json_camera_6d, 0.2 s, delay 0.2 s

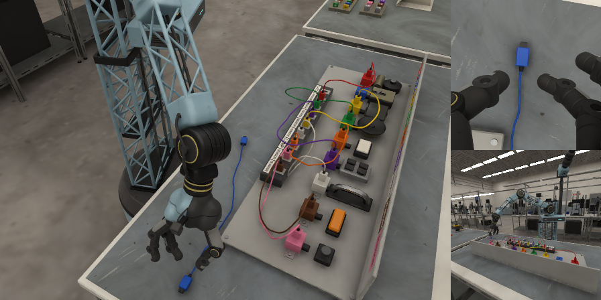R -84 241 767, -15 91 40, -92 -27 28, 34, tips 0 -32 175, 30 67 178, 0 24 178, -30 66 178. Base. Camera 773, 0 -72 -69
{"arm": {"position": [-0.084, 0.241, 0.767], "rotation": [-0.358, 0.324, -0.875, -0.921, -0.273, 0.276], "gripper": 0.034, "thumb": [0.000, -0.032, 0.175], "index": [0.030, 0.067, 0.178], "middle": [0.000, 0.024, 0.178], "ring": [-0.030, 0.066, 0.178]}, "base": [0.000, 0.000, 0.000]}

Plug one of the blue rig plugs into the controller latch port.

{"arm": {"position": [-0.084, 0.244, 0.768], "rotation": [-0.353, 0.319, -0.879, -0.924, -0.268, 0.273], "gripper": 0.033, "thumb": [0.000, -0.032, 0.175], "index": [0.030, 0.067, 0.178], "middle": [0.000, 0.025, 0.178], "ring": [-0.030, 0.066, 0.178]}, "base": [0.000, 0.000, 0.000]}
